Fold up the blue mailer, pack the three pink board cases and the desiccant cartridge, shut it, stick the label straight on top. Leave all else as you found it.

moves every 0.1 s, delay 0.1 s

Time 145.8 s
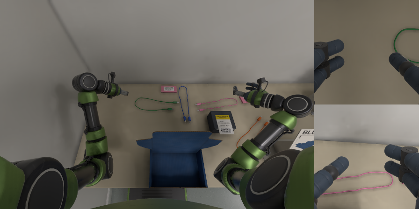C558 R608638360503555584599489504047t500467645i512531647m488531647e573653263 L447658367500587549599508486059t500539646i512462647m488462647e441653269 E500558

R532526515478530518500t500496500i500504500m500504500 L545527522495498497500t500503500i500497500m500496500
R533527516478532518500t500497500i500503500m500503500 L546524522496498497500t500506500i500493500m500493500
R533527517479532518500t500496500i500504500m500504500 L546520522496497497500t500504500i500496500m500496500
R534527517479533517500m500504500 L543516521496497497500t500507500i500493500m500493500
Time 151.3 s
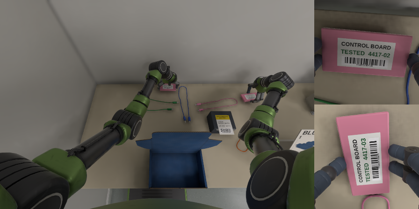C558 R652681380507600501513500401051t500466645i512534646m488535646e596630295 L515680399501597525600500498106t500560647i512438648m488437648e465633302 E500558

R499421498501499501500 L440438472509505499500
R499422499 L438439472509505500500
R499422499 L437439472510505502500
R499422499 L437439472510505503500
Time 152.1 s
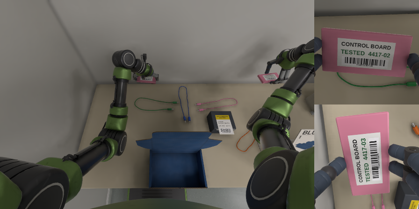C558 R652634381506600502514501401051t500466645i512534646m488535646e603617303 L480643383502589545599504488106t500560647i512438648m488437648e450644291 E500558

R499425499 L473474488
R499445499
R499468499
R499487498
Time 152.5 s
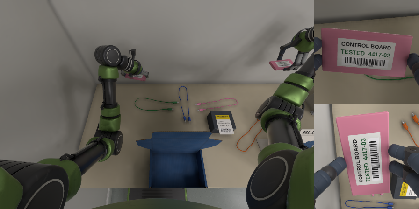C558 R653613381507600501513500401051t500466645i512534646m488535646e607607308 L471634379500587550599508486106t500560647i512438648m488437648e448644292 E500558

hold
R499497498
hold
hold
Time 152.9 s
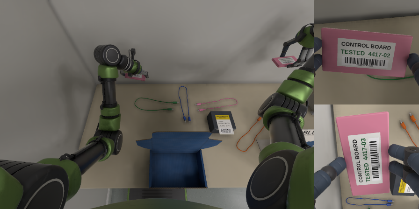C558 R652611380507600501513500401051t500466645i512534646m488535646e607607308 L471634379500587550599508486106t500560647i512438648m488437648e448644292 E500558

hold
R498498499
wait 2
R498498498 B497499500
Li500508501m500505500 B488496500
B476491501
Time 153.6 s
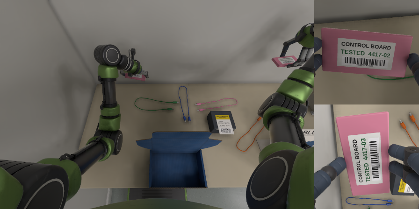C558 R652611380507600501513500401051t500466645i512534646m488535646e608607307 L471635379500587549599508486106t500561647i512438648m488437648e449644290 E500558

B463486501
Lt500491500i500508501 B453482501
B445479501
B440477501
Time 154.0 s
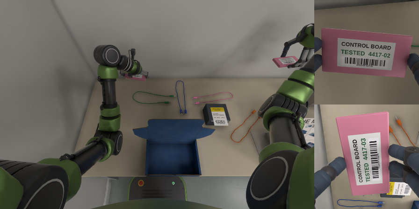C558 R652610379507600501513500401051t500466645i512534646m488535646e607607308 L471634378500587550599508486106t500560647i512438648m488437647e448644291 E500558

Lt500490501i500511501m500507501 B437476501
B438476502
B442478502
B448480501
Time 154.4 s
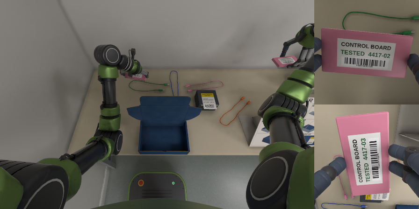C558 R652611381507600501513500401051t500466645i512534646m488535646e607607309 L471634380500587550599508486105t500560646i512438647m488438647e448644292 E500558

B457484500
L498501501500500500500 B468488501
B481493501
hold
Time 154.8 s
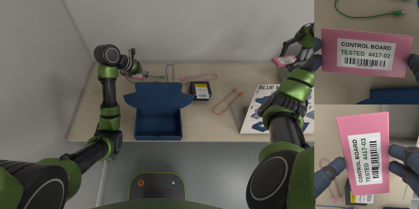C558 R652611382507600501513501401051t500466645i512534646m488535646e606607311 L470634381500587550599509486105t500560646i512438647m488438647e447644294 E500558

hold
hold
hold
hold
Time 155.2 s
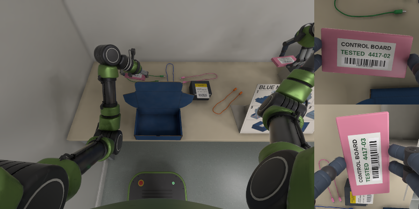C558 R652611380507600501513500401051t500466645i512534646m488535646e607607307 L471635379500587549599508486105t500560646i512438647m488438647e448644291 E500558

hold
hold
hold
hold
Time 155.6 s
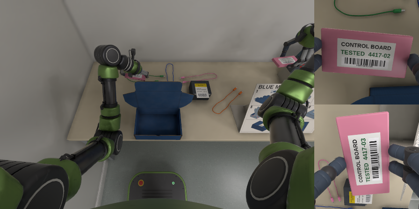C558 R652611380507600501513500401051t500466645i512534646m488535646e607607309 L471634380500587550599509486105t500560646i512438647m488438647e448644292 E500558

hold
hold
hold
L476486499502499498500
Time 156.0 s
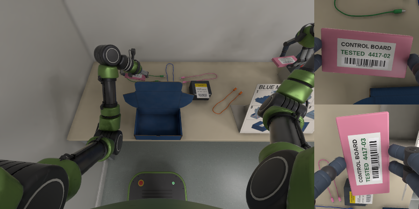C558 R652611380507600501513500401051t500466645i512534646m488535646e607607308 L471634379500587550599509486105t500560646i512438647m488438647e448644292 E500558

L454472498504499495500
L446455487507498489500
L456446470509498485500
L482445452508499483500
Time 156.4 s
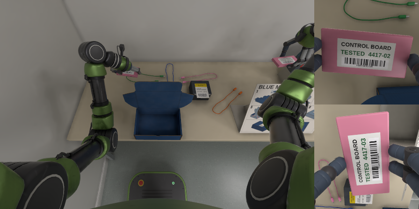C558 R652611380507600501513500401051t500466645i512534646m488535646e607607308 L458624377506584555599501488105t500560646i512438647m488438647e441643293 E500558

L508450438505501483500
L530462431501504485500m500505501
L543474429498507486500
L551489430494509489500
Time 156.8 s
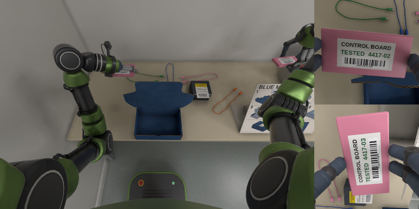C558 R652611380507600501513500401051t500466645i512534646m488535646e607607309 L464610358521579558598485485105t500560646i512438647m488437647e439645289 E500558

L554503433491510492500
L555521437487512495500
L553537443485512498500
L548554452487510506500
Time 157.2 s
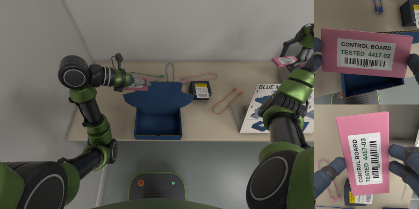C558 R652611380507600501513500401051t500466645i512534646m488535646e607607308 L481614339532583546594476477105t500560646i512438647m488437647e445650280 E500558

L541566462492507513500
L533576474494507520500
L526582483494508522500
L521585493491511521500
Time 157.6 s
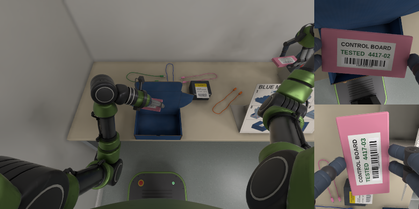C558 R652611381507600501513500401051t500466645i512534646m488535646e607607309 L492636329521591536595489471105t500560646i512438647m488437647e449655263 E500558

L518587499489512517500
L519587505490511511500
L519585507492508506500
L514574505
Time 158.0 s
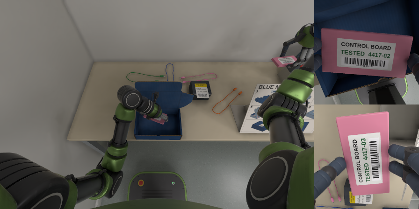C558 R652611381507600501513500401051t500466645i512534646m488535646e607607309 L498663330510597524592500461105t500560646i512438647m488437647e449656256 E500558

L508562502
L502553500500501500500
L500547499
L499538499
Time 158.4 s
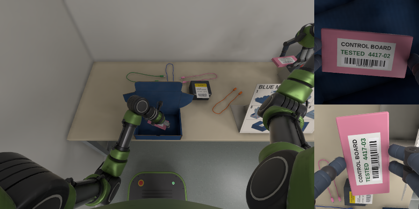C558 R652611381507600501513500401051t500466645i512534646m488535646e607607309 L501682331510597522591500459105t500560646i512438647m488437647e447657251 E500558

L499528499t500492501i500508501m500504500
L499517499t500497500i500503500m500501500
Lt500501500i500499500m500499500
Lt500502500i500498500m500498500
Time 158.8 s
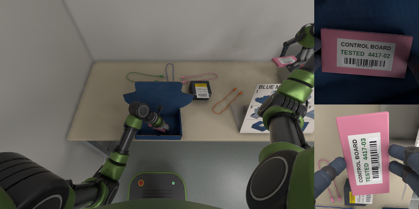C558 R652611381507600501513500401051t500466645i512534646m488535646e607607309 L500689331510597522591500459107t500561646i512437647m488436646e446657248 E500558

Lt500503501i500497501m500497501
Lt500504500i500496500m500496500
Lt500505500i500498500m500498500
hold
Lt500503500
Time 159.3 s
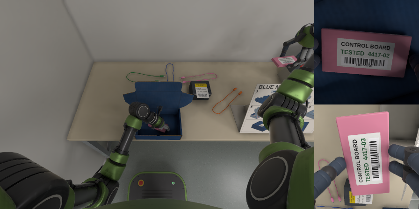C558 R652611381507600501513500401051t500466645i512534646m488535646e607607309 L500689331510597522591500459116t500566646i512433647m488433647e446657248 E500558

Li500499500
hold
Lt500501499m500499500
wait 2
R487502483499487500500 L499486499
R475506467499475499500 L499472499
R460510449504470498500 L499459500
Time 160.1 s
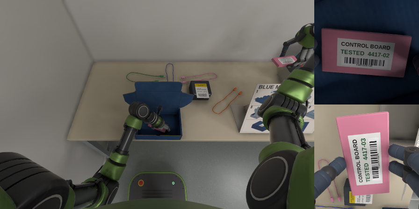C558 R651611379507600501518500402051t500466645i512534646m488535646e607609307 L500688331510597522591500459120t500569645i512432647m488432647e446657249 E500558

R449512439511473498500 L499456499t500497500i500503500m500504500
R441514435517479499500 L494460498502498500500t500496501i500502501m500503501
R436515434519482500500 L486466497504496499500t500496500i500502500m500503500
R431516436518484501500 L474472495505494499500t500496500i500504500m500504500
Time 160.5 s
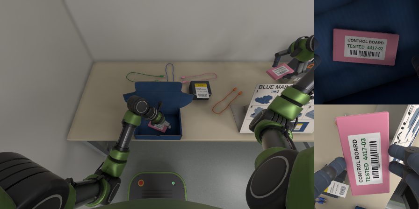C558 R636615362508599514545509411051t500466645i512534646m488535646e600629293 L500675331510597523591500460115t500566646i512434647m488434647e447657252 E500558

R429516439516485501500 L462477493506493499500t500496500i500503500
R426516444514485500500 L449481492506493499500t500495500i500503500m500504500
R424517448511485500500 L440485490507493499500t500495500i500503500m500504500
R421517452509484499500 L433489489507493500500t500495500m500504500
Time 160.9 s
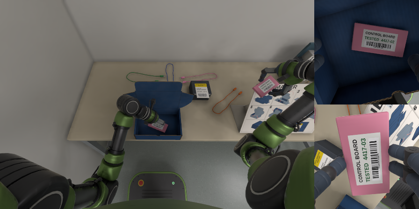C558 R615620345504594533558524422051t500466645i512534646m488535646e587645277 L488668329509595530594501466106t500561646i512437647m488439647e444657245 E500558

R420517456507484500500 L430492488507493501500t500495500i500507500m500504500
R419517460504481507500 L430494489506493501500t500495500i500509500m500504500
R418517465500478514500 L432497489506493501500t500495500i500510500m500508500
R418518470497476519500 L437499490506493501500t500495500i500503500m500504500
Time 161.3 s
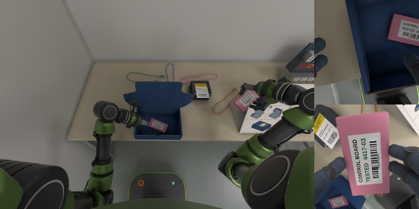C558 R592626332497592540570530436051t500466645i512534646m488535646e573653264 L468665327507592537596503473093t500555646i512445647m488444647e444657235 E500558

R417519475494474519500 L445502491507493502500t500495500i500503500m500507500
R415520480492474516500 L457503492507493503500t500495500i500503500
R414521485491474510500 L469504494506493503500t500495500i500503499
R412522490491474502500 L481503495505495502500i500503500m500505500
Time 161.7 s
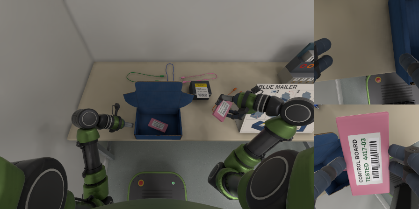C558 R566632324471591530579540454051t500466645i512534646m488535646e563656256 L451666324503590544598506481082t500549646i512450647m488451647e448656228 E500558

R412524494493474495500 Li500504500
R413525499497475485500 Lt500497500i500502500m500502500
R416527502502477478500 Lt500499500i500503500m500501500
R418530507505476474500
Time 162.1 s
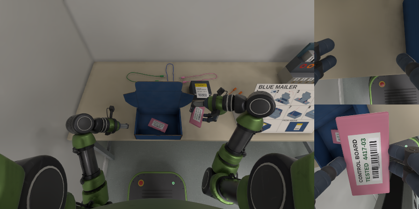C558 R539639323472595515591532474051t500466645i512534646m488535646e557656254 L448666324500588547598508484075t500546646i512453647m488454647e449655226 E500558

R419535510506474475500 Lt500501500i500501500
R422542514503470480500
R427550518499467485500
R439560518496465490500
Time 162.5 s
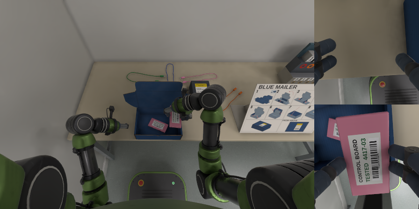C558 R516651326493599515600507502051t500466645i512534646m488535646e551656259 L448666324500588547598508484075t500546646i512454647m488454647e449655226 E500558

R453570516495464493500
R470567510496472496500
R484558504497482498500
R493548501
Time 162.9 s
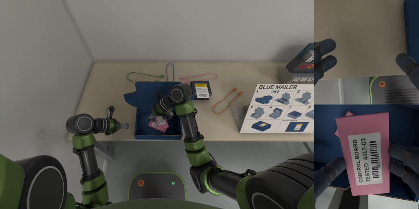C558 R502671331497600508594500535051t500466645i512534646m488535646e548655262 L448666323500588547598508484075t500546646i512454647m488454647e450655225 E500558

R498541499499496500500
R500535499
R501527499t500508499i500492499m500492499
R501518500t500503500i500497500m500497500 L500500500
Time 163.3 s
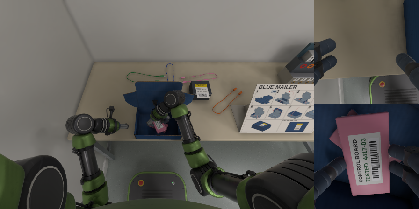C558 R501683331497600506592500540051t500466645i512534646m488535646e549656259 L448666323500588547598508484075t500546646i512454647m488454647e449655225 E500558

Rt500499500i500501500m500501500
R500503499t500498500i500502500m500502500
Rt500497500i500503500m500503500
Rt500496500i500504500m500504500
